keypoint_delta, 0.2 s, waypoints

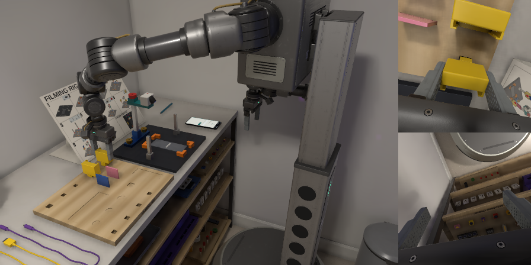R 234 677 1334, 0 100 0, -51 0 -86, 110. L -372 641 1017, 0 100 1, -91 0 42, 58. Base. Camera 703, -1 48 88, 100 2 0

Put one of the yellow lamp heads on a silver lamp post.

R500500500 L509474503510499495492499504 B500500500
